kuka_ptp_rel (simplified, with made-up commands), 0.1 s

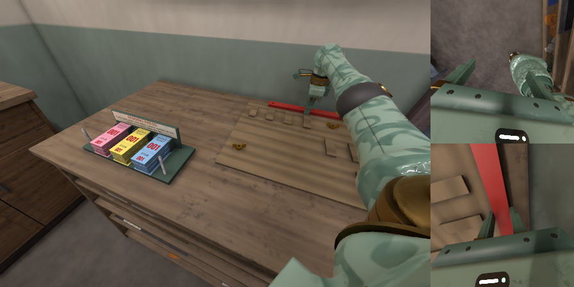R joints 93 64 -45 24 92 -113 -38, 465 -752 25, 4 -9 -100, 50 -86 10, 32. L joints -33 76 64 139 147 -136 89, 320 403 58, 0 0 -100, 0 -100 0, 110. Torso joints 196. Base. Head -37 41. Camera 200 -51 386, 60 -45 -66, -60 -80 0

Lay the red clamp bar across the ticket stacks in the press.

R: PTP_REL {A1 0.15, A2 0.53, A3 0.42, A4 1.95, A5 1.04, A6 -2.23, A7 2.20}
R: GRIP(0.2)
L: PTP_REL {A1 0.03, A2 0.15, A3 -0.13, A4 -0.05, A5 -0.12, A6 0.15, A7 -0.02}
